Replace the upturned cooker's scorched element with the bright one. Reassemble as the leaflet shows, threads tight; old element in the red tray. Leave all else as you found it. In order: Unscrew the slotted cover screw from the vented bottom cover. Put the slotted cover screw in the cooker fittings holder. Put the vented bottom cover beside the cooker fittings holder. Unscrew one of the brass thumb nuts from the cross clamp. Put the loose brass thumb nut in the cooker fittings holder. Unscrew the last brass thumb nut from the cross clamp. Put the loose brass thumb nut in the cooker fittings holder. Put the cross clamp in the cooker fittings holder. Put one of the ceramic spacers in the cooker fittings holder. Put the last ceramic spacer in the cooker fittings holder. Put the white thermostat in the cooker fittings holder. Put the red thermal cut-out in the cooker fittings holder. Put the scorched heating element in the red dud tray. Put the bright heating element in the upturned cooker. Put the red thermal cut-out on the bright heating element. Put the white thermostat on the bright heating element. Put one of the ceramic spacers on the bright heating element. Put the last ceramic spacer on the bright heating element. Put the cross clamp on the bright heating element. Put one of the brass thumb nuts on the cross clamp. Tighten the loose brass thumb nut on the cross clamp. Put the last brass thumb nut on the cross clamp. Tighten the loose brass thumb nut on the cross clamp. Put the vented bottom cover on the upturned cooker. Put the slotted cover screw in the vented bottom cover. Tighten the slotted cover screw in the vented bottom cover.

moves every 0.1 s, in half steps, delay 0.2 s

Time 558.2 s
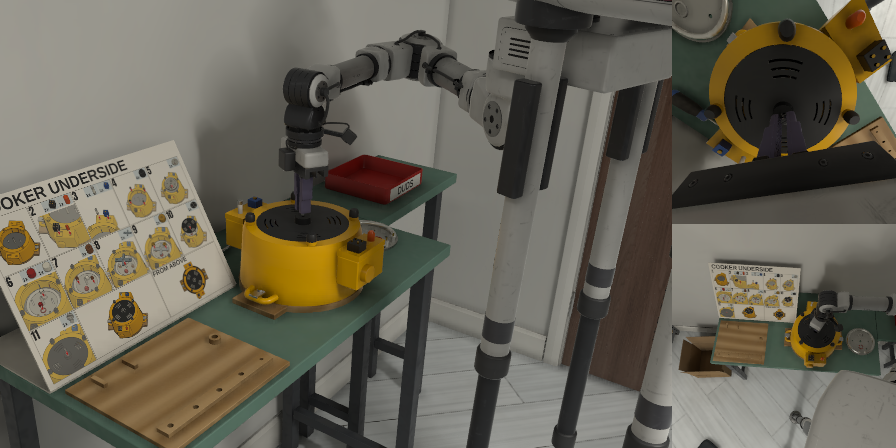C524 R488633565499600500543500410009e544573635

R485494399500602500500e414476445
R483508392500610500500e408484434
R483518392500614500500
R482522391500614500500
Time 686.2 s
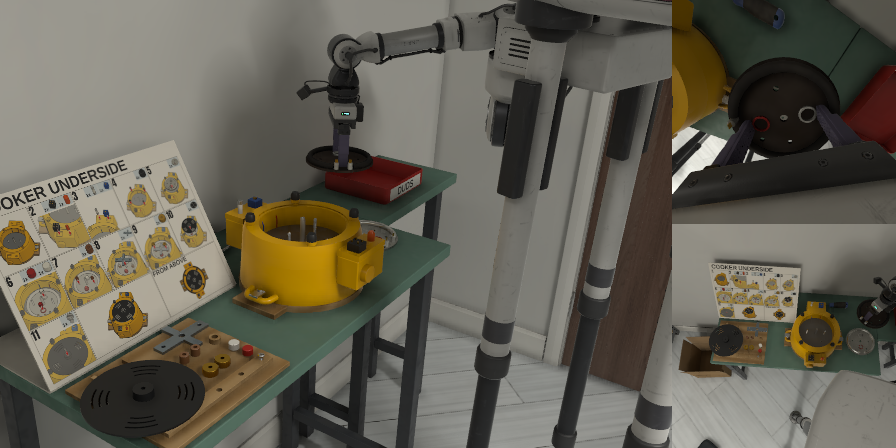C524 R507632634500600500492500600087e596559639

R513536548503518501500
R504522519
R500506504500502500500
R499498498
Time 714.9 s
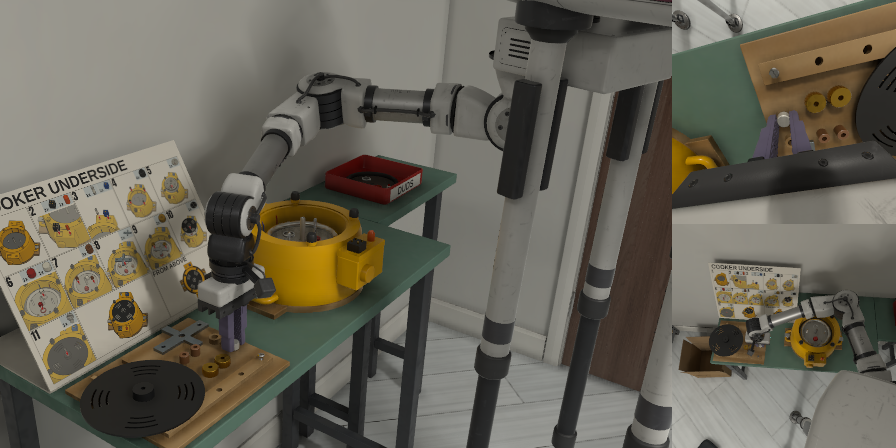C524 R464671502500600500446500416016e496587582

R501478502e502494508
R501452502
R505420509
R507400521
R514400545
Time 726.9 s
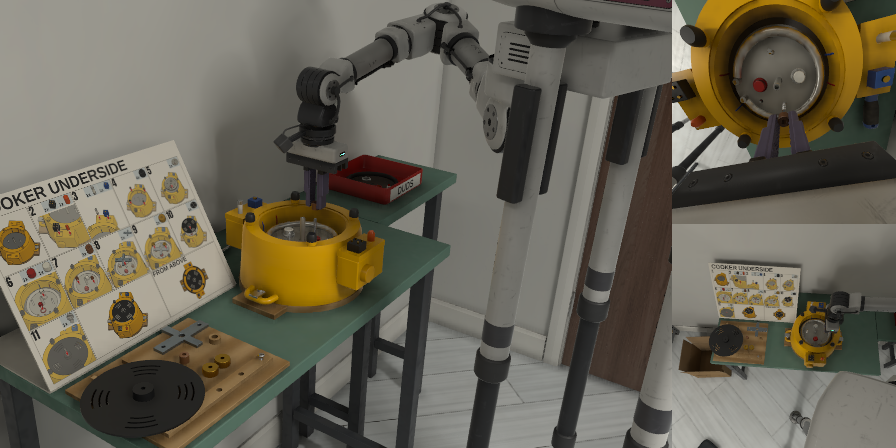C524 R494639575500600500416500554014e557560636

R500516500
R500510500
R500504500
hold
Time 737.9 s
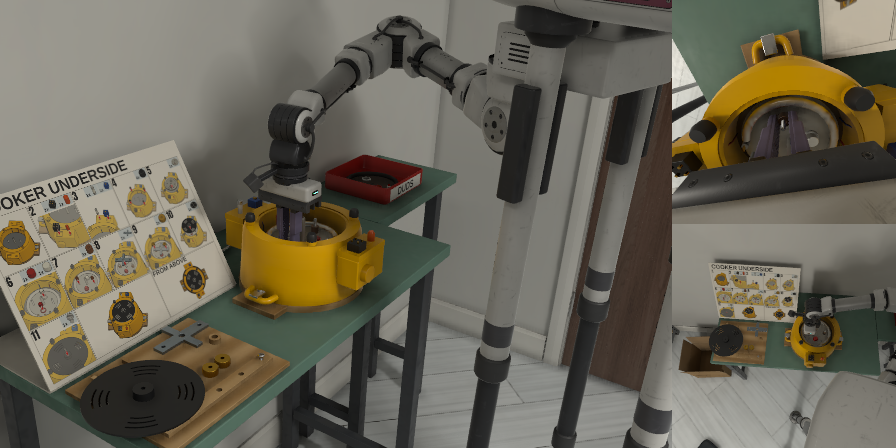C524 R482650557500600500416500554020e533566627

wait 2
R500478500
R496456497
R485438481
R469434460500500500509
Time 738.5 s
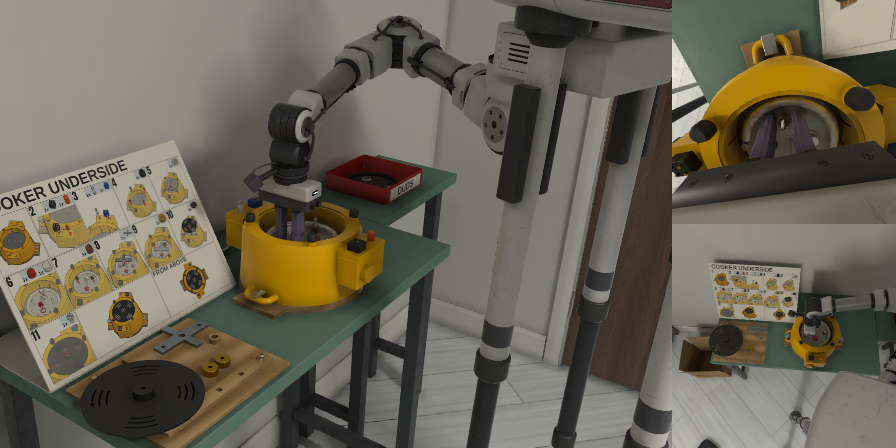C524 R482648557500600500416500554022e534564627

R446452436
R428478417
R420502407
R422516406
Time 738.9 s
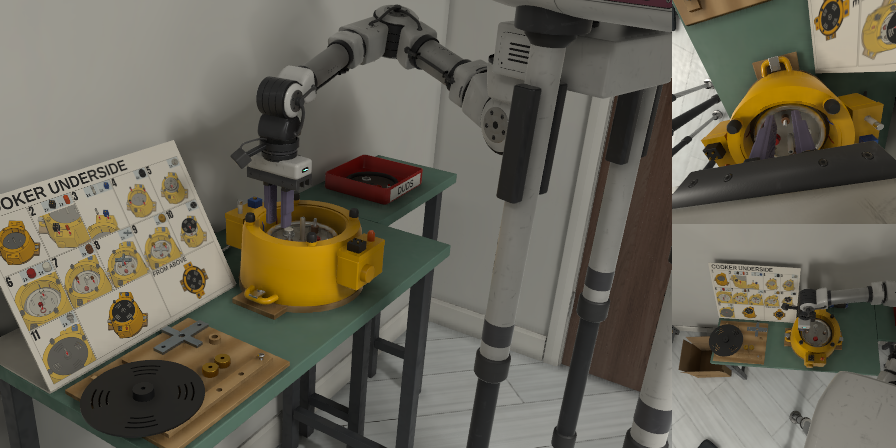C524 R476637550500600500416500554028e528560621

R424526410
R425536411499500503500
R429552418
R437568428
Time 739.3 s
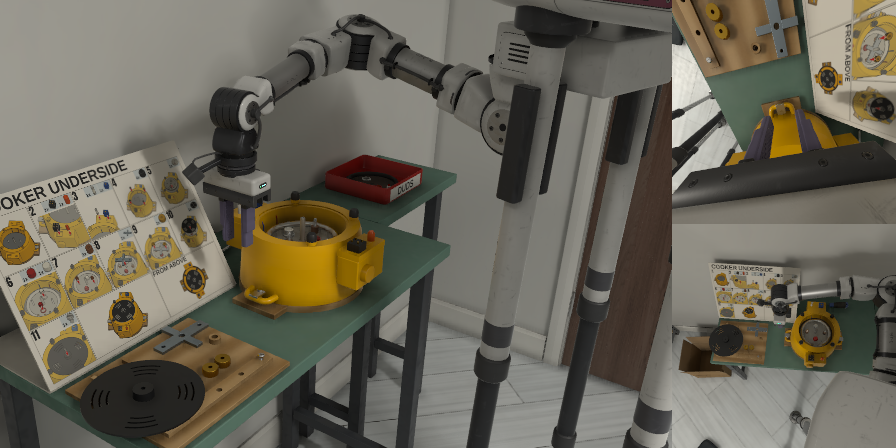C524 R458640528501600500416500554031e506566599

R450586443
R464596460
R480584481
R490560494
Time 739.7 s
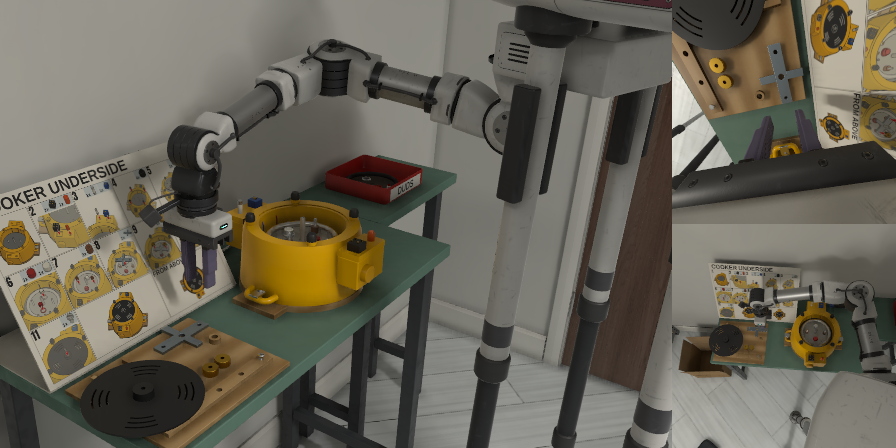C524 R446656514501600501416500554031e497577584

R497532502
hold
hold
hold
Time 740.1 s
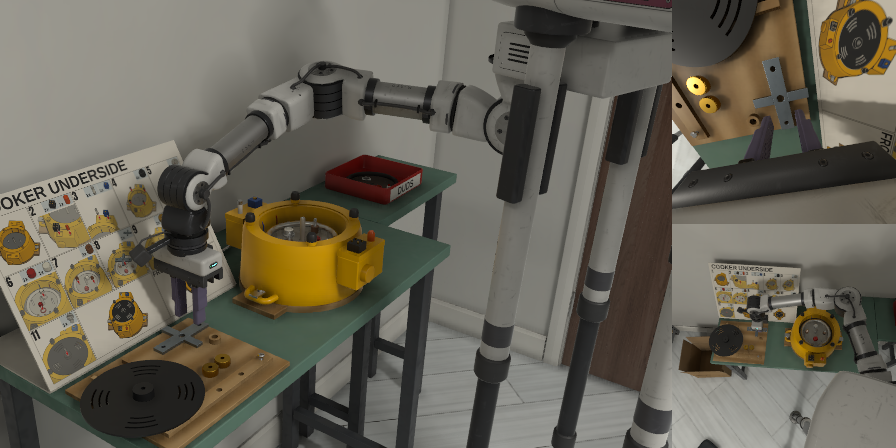C524 R444666513500600501416500554031e496582582

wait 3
R499514498
R499526498
R499532498
R497526499498500501500
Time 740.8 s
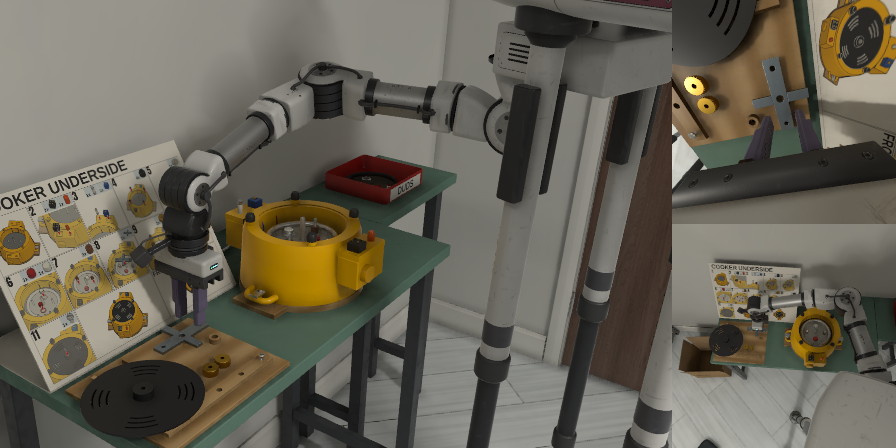C524 R444668513500600501416500554031e496583582

R499516498
hold
hold
R501500502500500500468
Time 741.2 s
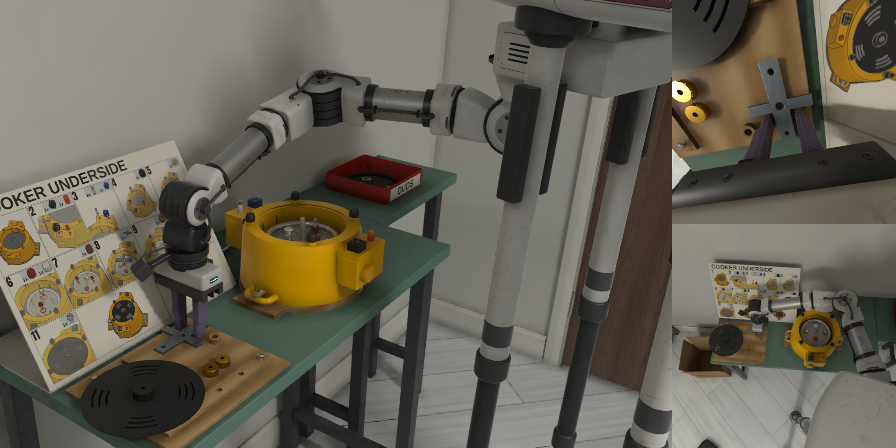C524 R444673512500600500416500554031e496585581

hold
hold
hold
hold
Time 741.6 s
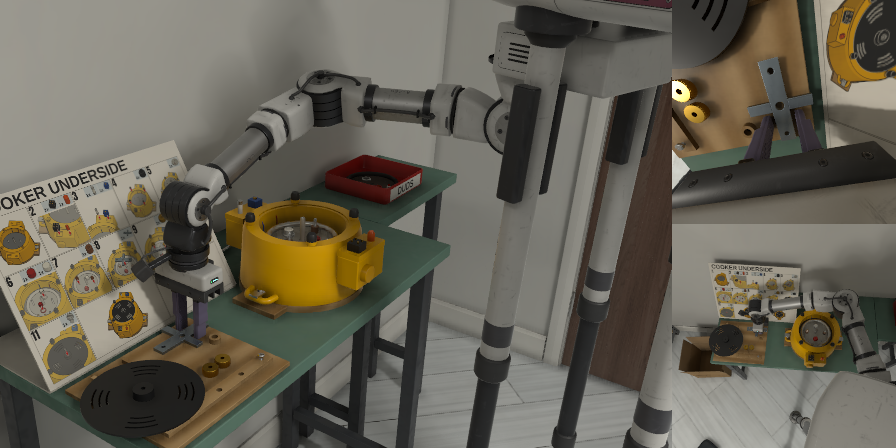C524 R444673513500600500416500554021e496585582

hold
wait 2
R500474500
R500446500
R503412501
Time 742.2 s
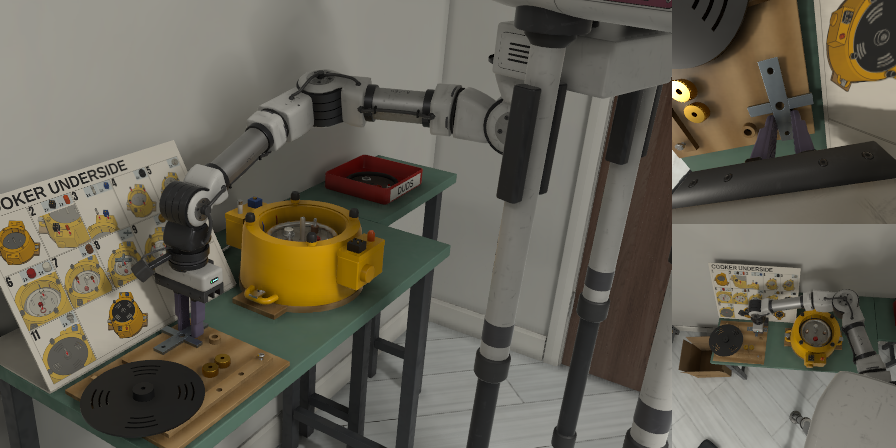C524 R444671513500600500416500554020e496584582

R506390503
R511376512
R520378523
R537400546
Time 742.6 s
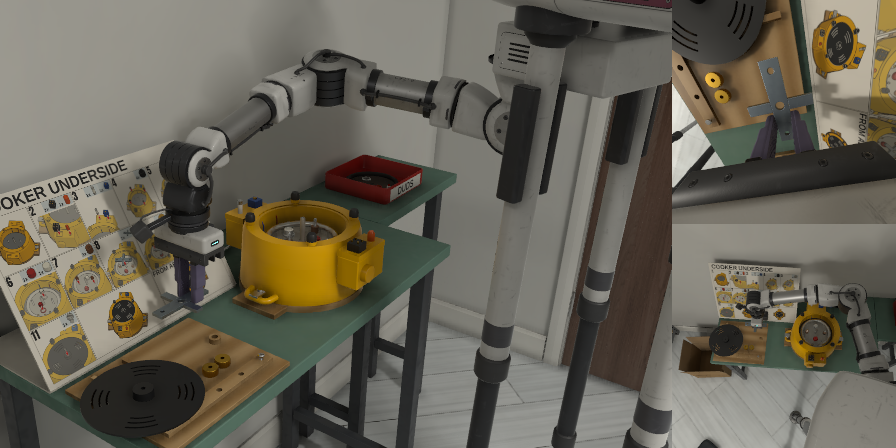C524 R445650514499600500416500554020e498573585

R555430570501500497500
R570464589
R579486600
R583498603
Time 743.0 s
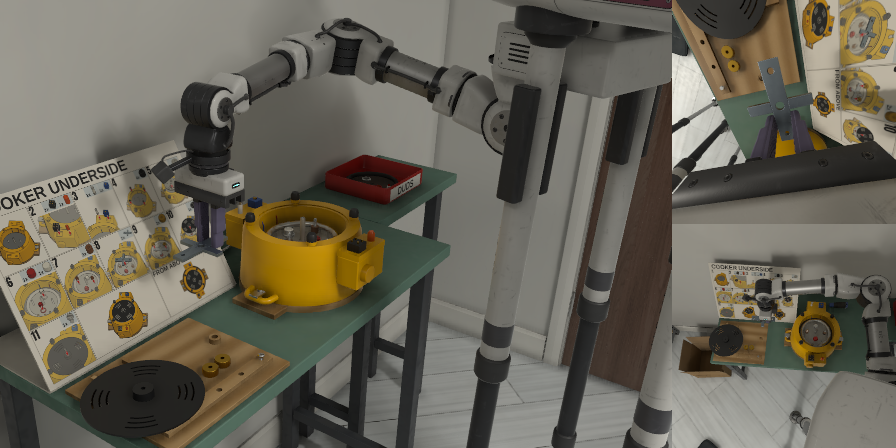C524 R456633527500600500416500555020e508562600

R584500604
R583500603
R581502604502500499500
R580504602
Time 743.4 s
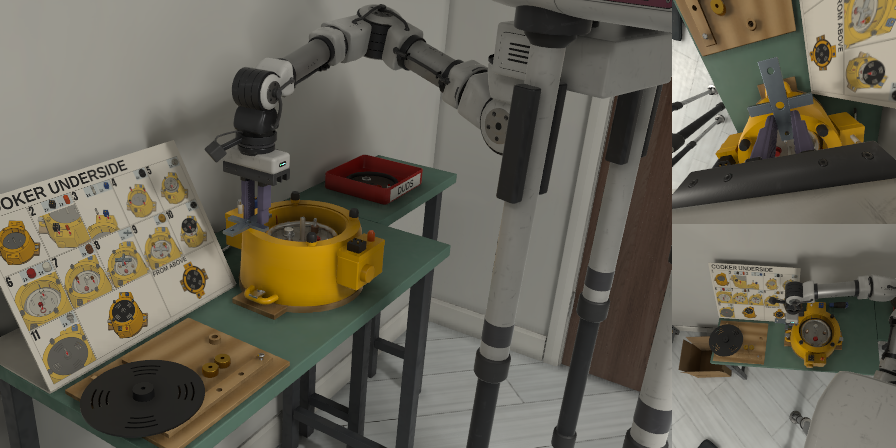C524 R473632548499600499416500554020e526559620

R574510596501500497500
R556520572
R533528543
R515520519
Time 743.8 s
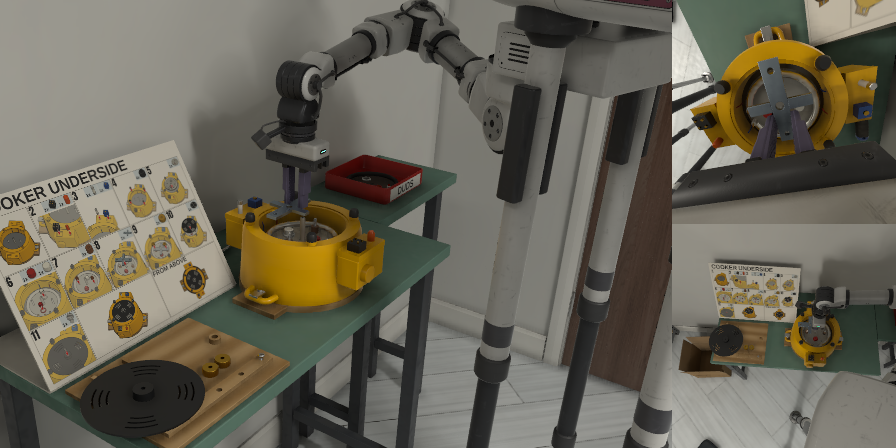C524 R488634567500600500416500554020e547558632

R506508506
hold
hold
hold
hold
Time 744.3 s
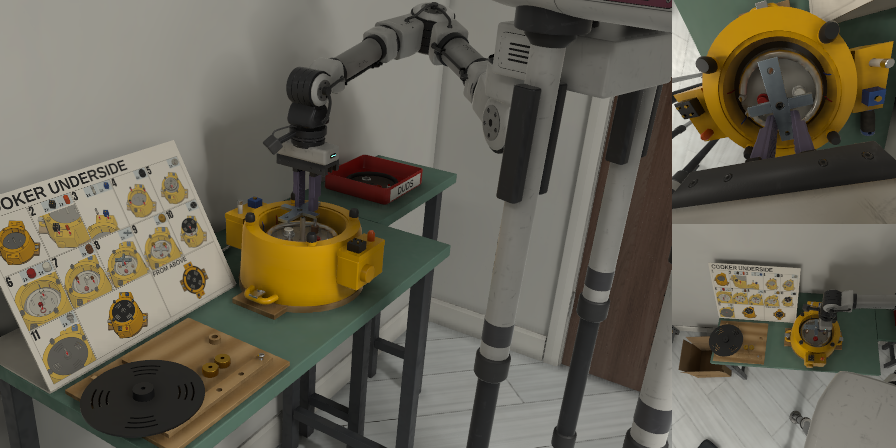C524 R490637569500600500416500554020e550559634

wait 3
R505504504
R508508507
R507512505
R504512503
R503510501
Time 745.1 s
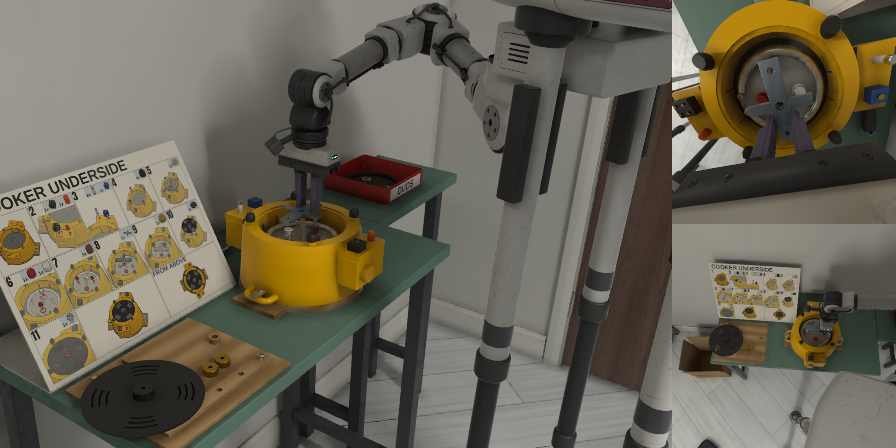C524 R491638570500600500416500554020e551560634

R503506501
R501504502
R501504502
R500506500
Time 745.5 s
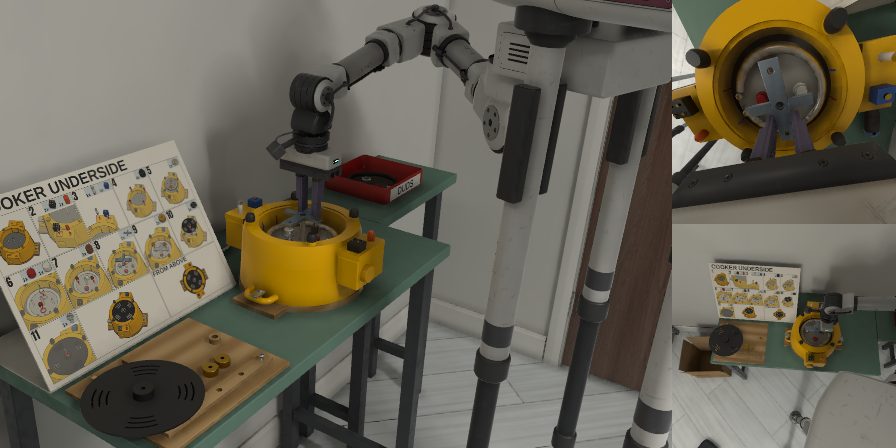C524 R491640571500600500416500554020e551561635

R500506500
hold
hold
hold
